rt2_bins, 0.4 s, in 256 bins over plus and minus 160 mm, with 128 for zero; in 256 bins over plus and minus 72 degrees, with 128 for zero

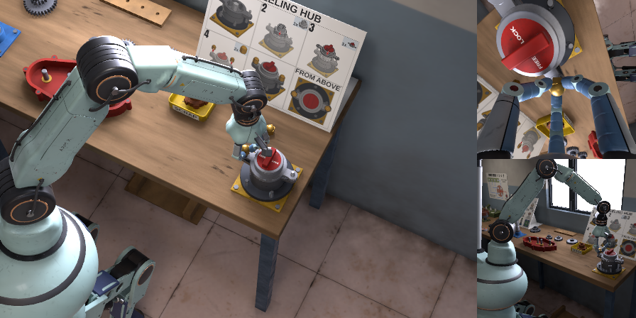R 387 -302 115, -1 0 -100, -57 82 0, 16, tips 0 -15 145, 15 8 146, -14 8 145. Base. Camera -426 -791 1834, 40 25 -88, 54 -84 1

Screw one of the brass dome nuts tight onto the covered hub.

0 127 128 128 128 128 59 254 128 128 128 128 128 128 128 128 128 128 128 128
